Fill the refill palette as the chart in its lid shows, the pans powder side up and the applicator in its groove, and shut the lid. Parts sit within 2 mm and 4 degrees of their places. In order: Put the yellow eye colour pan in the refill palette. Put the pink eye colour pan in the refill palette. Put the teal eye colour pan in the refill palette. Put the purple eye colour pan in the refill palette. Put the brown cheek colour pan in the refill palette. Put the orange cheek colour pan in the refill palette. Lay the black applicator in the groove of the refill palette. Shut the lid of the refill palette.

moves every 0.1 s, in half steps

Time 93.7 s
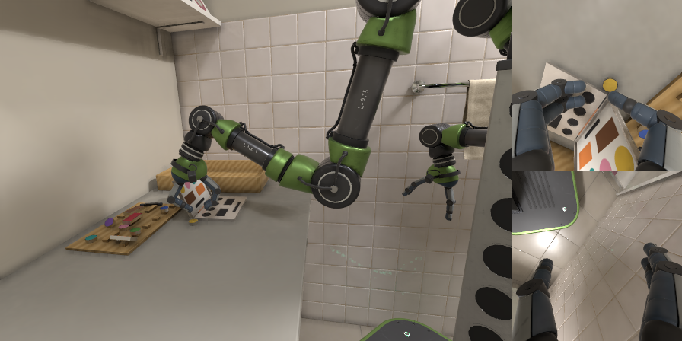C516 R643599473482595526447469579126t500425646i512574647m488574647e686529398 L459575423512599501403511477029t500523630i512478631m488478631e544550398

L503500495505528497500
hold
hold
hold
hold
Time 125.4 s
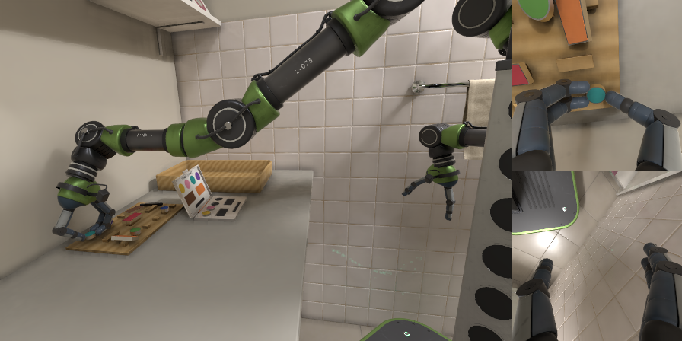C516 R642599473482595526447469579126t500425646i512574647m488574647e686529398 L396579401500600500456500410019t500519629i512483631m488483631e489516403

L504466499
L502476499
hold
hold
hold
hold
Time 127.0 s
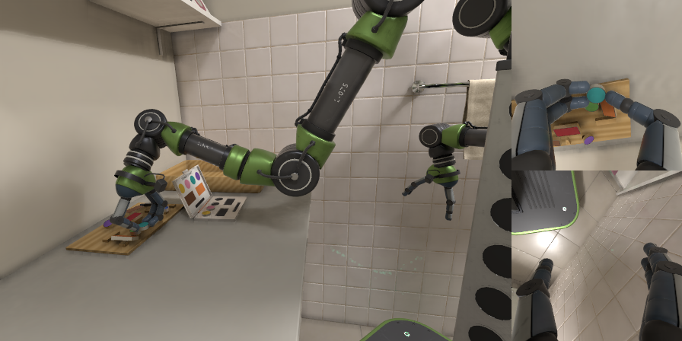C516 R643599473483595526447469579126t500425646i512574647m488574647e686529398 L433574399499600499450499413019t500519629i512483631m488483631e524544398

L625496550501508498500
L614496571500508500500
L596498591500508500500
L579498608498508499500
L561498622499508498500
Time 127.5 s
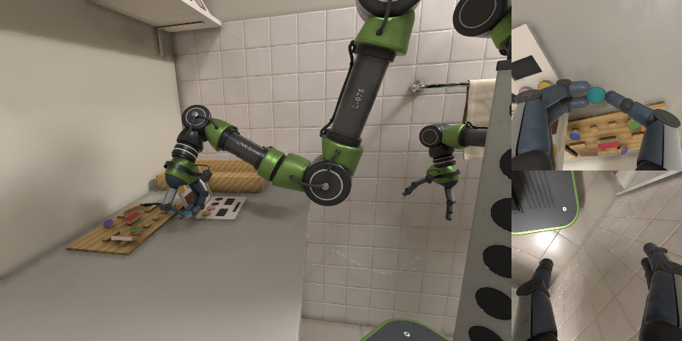C516 R643599473482595526447469579126t500425646i512574647m488574647e686529398 L453573411498600499446498416019t500519629i512483631m488483631e540549400

L547498628501508498500
L538498632501508498500
L534500631500508500500
L530502622500506500500
L527506609500506500500
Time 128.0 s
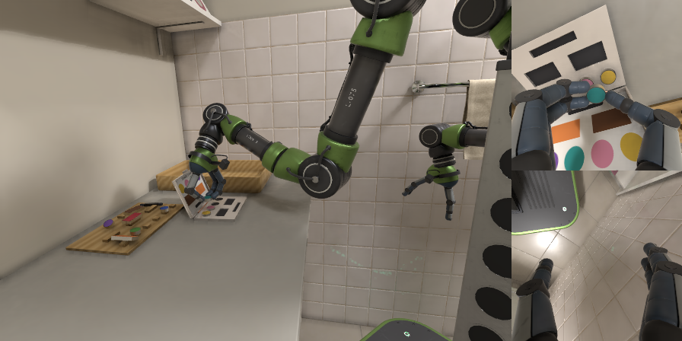C516 R643599473482595526447469579126t500425646i512574647m488574647e686529398 L462573437499600498441498419019t500519629i512483631m488483631e539548408

L520514580
L515524554
L507534527
L505536512
L503526503502502501500
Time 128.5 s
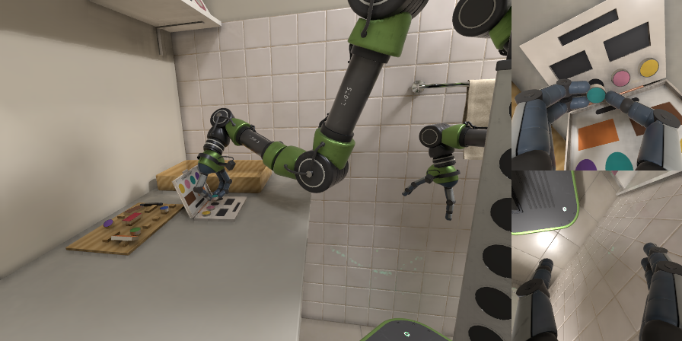C516 R643599473482595526447469579126t500425646i512574647m488574647e686529398 L464578451499600498440497420019t500519629i512483631m488483631e539547412

L502514501
hold
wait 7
L501498498
hold
hold
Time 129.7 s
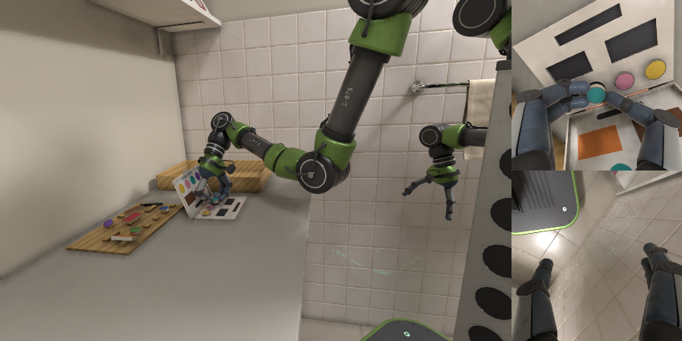C516 R643599473482595526447469579126t500425646i512574647m488574647e686529398 L465580451499600499439498421019t500519629i512483631m488483631e539547411

L500500500500502500500
L500502500500504500500
L500502500500506500500
L501502498499506502500
L501504498
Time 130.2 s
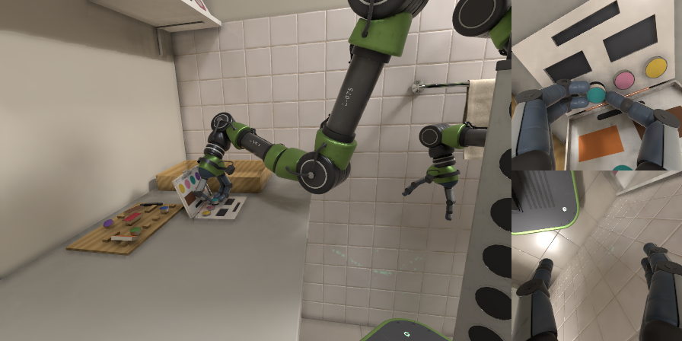C516 R643599473482595526447469579126t500425646i512574647m488574647e686529398 L464581451498600498437498423019t500519629i512483631m488483631e539547411

L502506499499504502500
hold
Lt500498499i500501500m500501500
Lt500499500i500501500
Lt500501500i500499500m500499500
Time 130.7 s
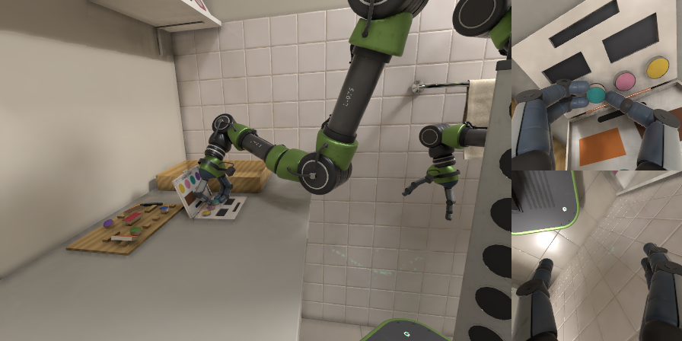C516 R643599473482595526447469579126t500425646i512574647m488574647e686529398 L464582451498600498436497424019t500520629i512483631m488483631e540547411

Lt500503500i500498500m500498500
Li500497500m500497500
hold
Lt500500501i500498500m500498500
Lt500499500
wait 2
L500478500
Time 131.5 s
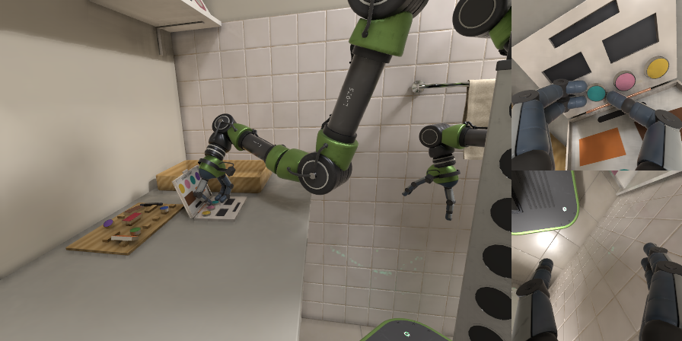C516 R643599473482595526447469579126t500425646i512574647m488574647e686529398 L464582451498600498436497424025t500521629i512479631m488480631e540548411

L499458496t500502500i500498499m500498499
L495448474501502498500
L490452446501504496500i500498500m500498500
L483468409503506495500
L475484382504506493500
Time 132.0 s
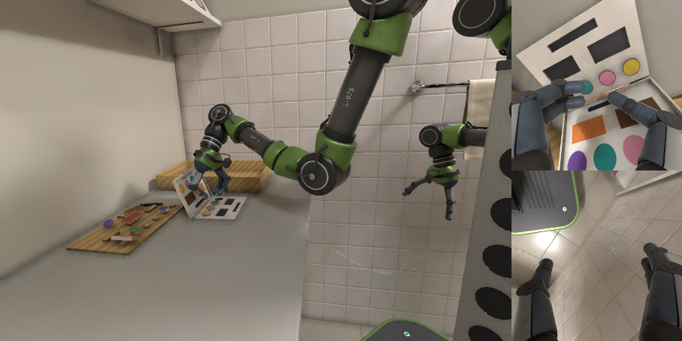C516 R643599473482595526447469579126t500425646i512574647m488574647e686529398 L463575446499600499435498424028t500523629i512478630m488478630e539548409

L474494365504508493500
L471498358504508493500
L467498357506510493500
L458498361506510491500
L441500373507512489500
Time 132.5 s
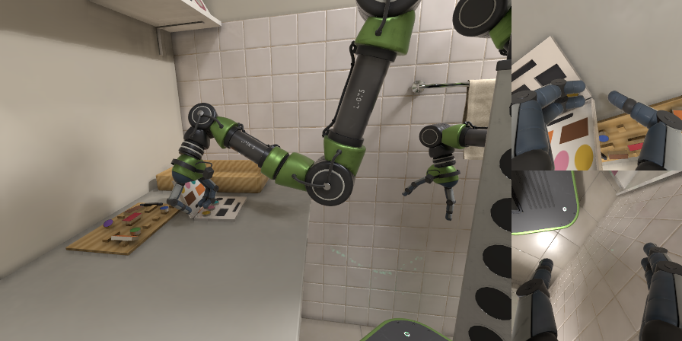C516 R643599473482595526447469579126t500425646i512574647m488574647e686529398 L457573417505600503430506429029t500523629i512477631m488478631e541550399

L418500394509514490500
L395500437509516490500
L377498482509516490500
L372498530509514490500
L374498562508512492500
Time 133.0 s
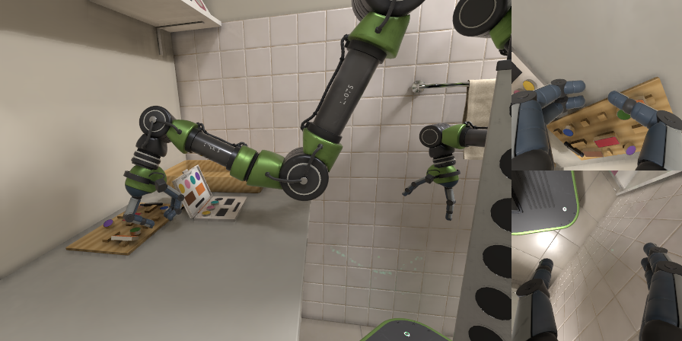C516 R643599473482595526447469579126t500425646i512574647m488574647e686529398 L437574405514599509424517437029t500523629i512477631m488478631e523543397

L382498580508510494500
L386498588507508496500
L391498591507508496500
L396498588507508496500
L414496575507506498500
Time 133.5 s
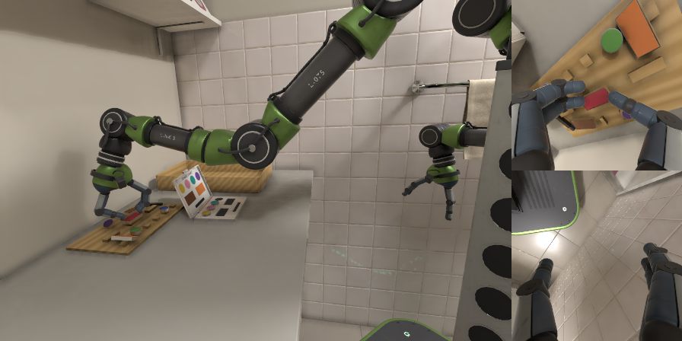C516 R642599473482595526447469579126t500425646i512574647m488574647e686529398 L415574419520597513421524443029t500523629i512477631m488478631e499526405

L437496560504506499500
L464496536
hold
L496496507
hold
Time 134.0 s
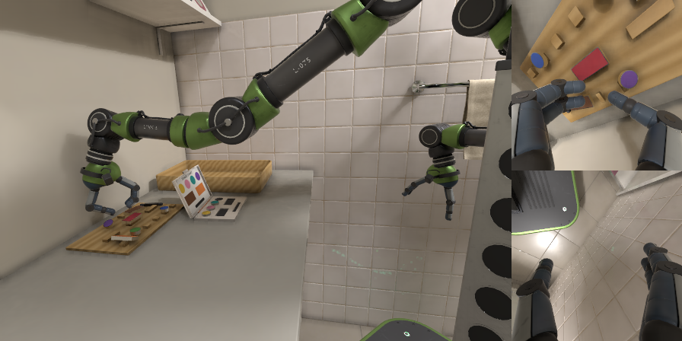C516 R642599473482595526447469579126t500425646i512574647m488574647e686529398 L404574428522597514420526446029t500523629i512477631m488478631e490514409

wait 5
L504496501
hold
hold
L504498499
hold
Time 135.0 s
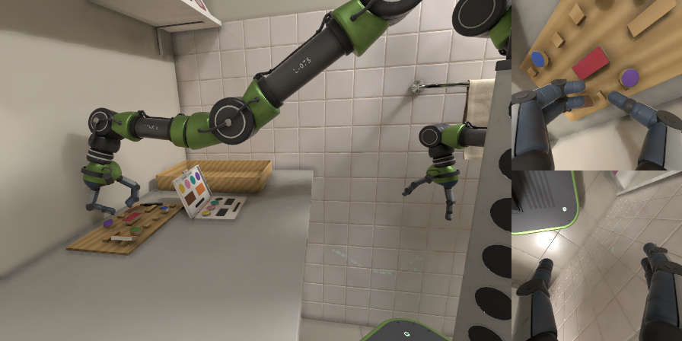C516 R642599473482595526447469579126t500425646i512574647m488574647e686529398 L404574428521597514420526446029t500523629i512477631m488478631e490515409

hold
hold
L502498501500496500500
L502498501499492502500
L500496500498488501500
L502498501497486503500
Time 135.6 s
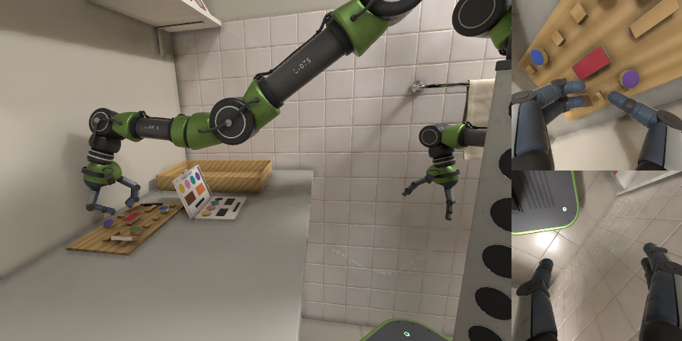C516 R642599473482595526447469579126t500425646i512574647m488574647e686529398 L404574428520597514422525442029t500523629i512477631m488478631e490515409

L502498501497486503500
L502498501497486503500
L502498501498488501500
L502498501498488501500
L500498500498486501500
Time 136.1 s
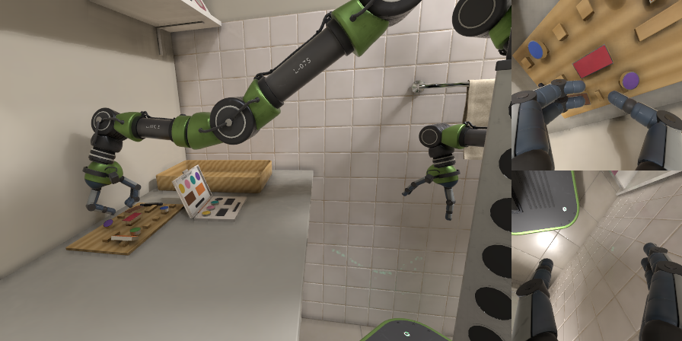C516 R642599473482595526447469579126t500425646i512574647m488574647e686529398 L404574428518597514427523435029t500523629i512477631m488478631e490515410

L500498500497486503500
L500498500497486503500
L502498501497486503500
L502498501498488501500
L502498501498488501500
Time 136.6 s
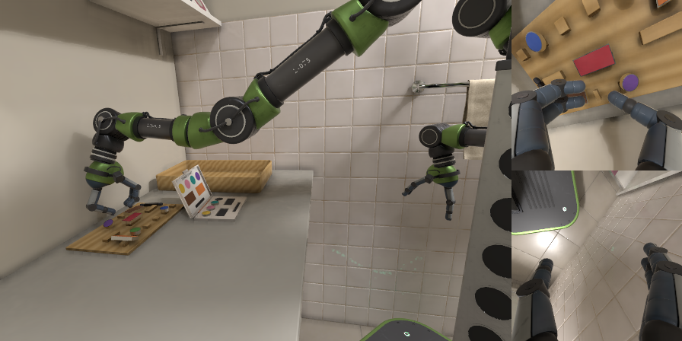C516 R642599473482595526447469579126t500425646i512574647m488574647e686529398 L403574429515598514434520428029t500523629i512477631m488478631e490514410

L502496501498488501500
L502496501497486503500
L502496501497486503500
L501498502498486501500
L501498502498486501500
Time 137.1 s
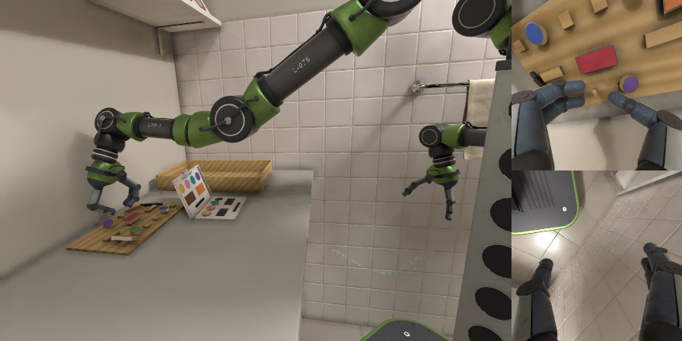C516 R642599473482595526447469579126t500425646i512574647m488574647e686529398 L403574429512598513441518421029t500523629i512477631m488478631e490514411

L500498500498486501500
L502500501497488503500
L502498501499488504500
L502498501499486504500
L502498501499486502500
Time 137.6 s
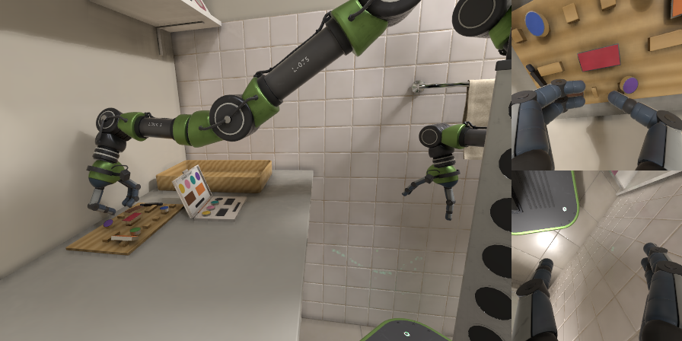C516 R642599473482595526447469579126t500425646i512574647m488574647e686529398 L403575429509599513448516416029t500523629i512477631m488478631e490513412

L502498501498486501500
L502498501498486501500
L502498501498488501500
L502498501499488502500
L502496501499492502500
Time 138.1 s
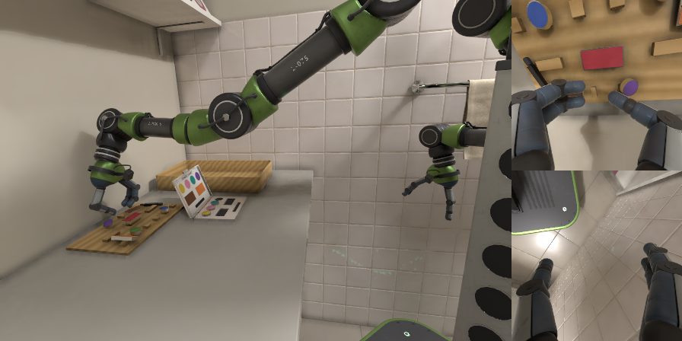C516 R642599473482595526447469579126t500425646i512574647m488574647e686529398 L402575429507599513456514411029t500523629i512477631m488478631e489512413

L501498498
L502506499
L502516499
L502520499
L502520501
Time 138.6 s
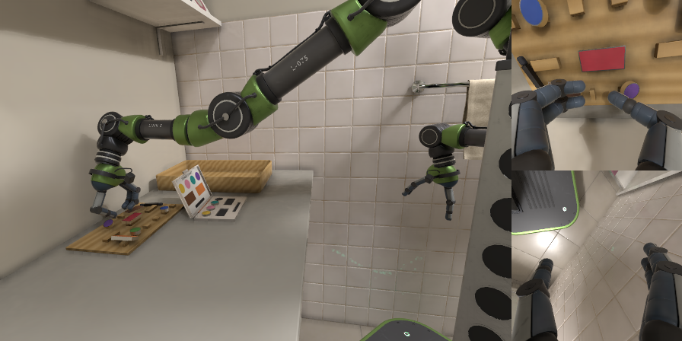C516 R642599473482595526447469579126t500425646i512574647m488574647e686529398 L402577429506599513457514411029t500523629i512477631m488478631e489512413

L502512501
L502506499
L502500494
L499498487
L498496483
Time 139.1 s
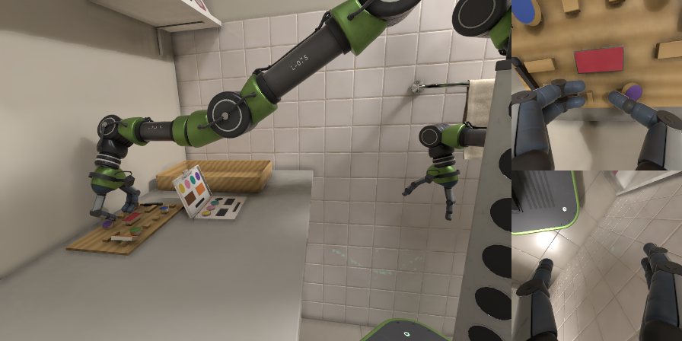C516 R642599473482595526447469579126t500425646i512574647m488574647e686529398 L402579428506599513457514411029t500523629i512477631m488478631e489512413

L497498481
L499498481
L499498481
hold
hold
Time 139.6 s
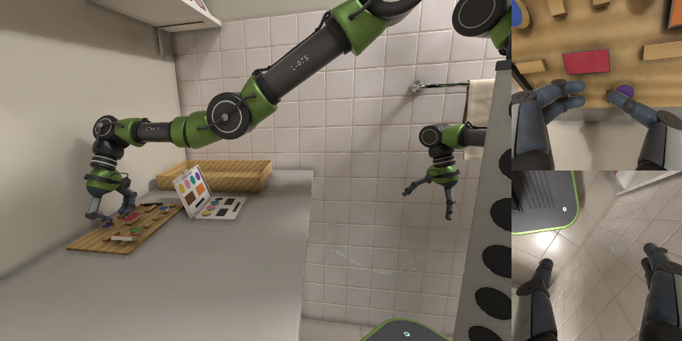C516 R642599473482595526447469579126t500425646i512574647m488574647e686529398 L401579425506599513457514411029t500523629i512477631m488478631e489512411

hold
hold
L501484498
L501472496
L500472485
L498480477
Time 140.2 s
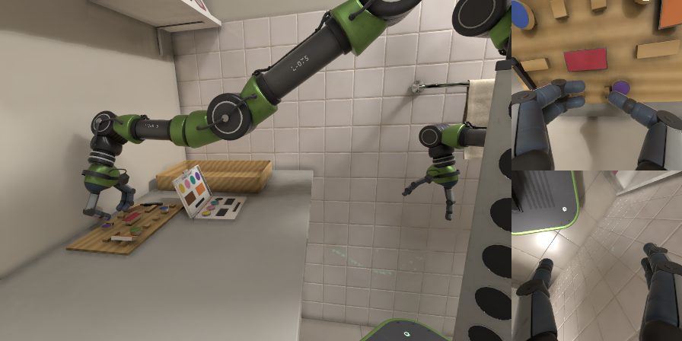C516 R642599473482595526447469579126t500425646i512574647m488574647e686529398 L401576424506599513457514411029t500523629i512477631m488478631e489512410

L497490479
hold
hold
hold
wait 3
L502504499
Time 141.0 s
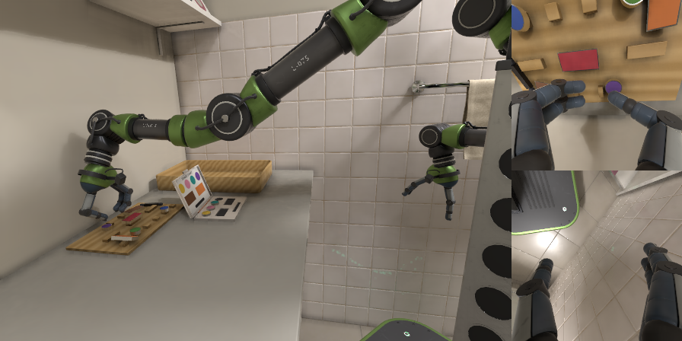C516 R642599473482595526447469579126t500425646i512574647m488574647e686529398 L401575422506599513457514411029t500523629i512477631m488478631e488512409

L501510496
L501514496
L501514496
L502514499
L502512499
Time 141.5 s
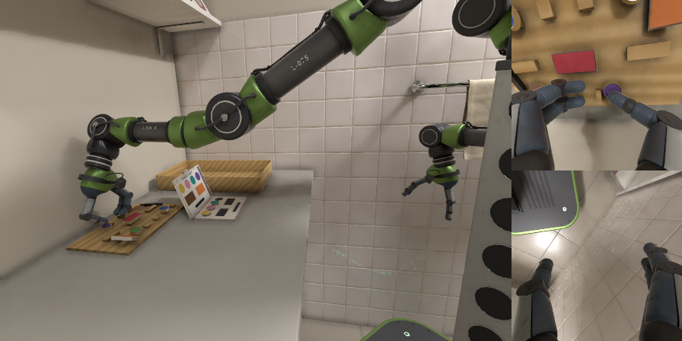C516 R642599473482595526447469579126t500425646i512574647m488574647e686529398 L400578421506599513457514411029t500523629i512477631m488478631e488512409

hold
L502502499
L501502490
L499502481t500501501
L496500474
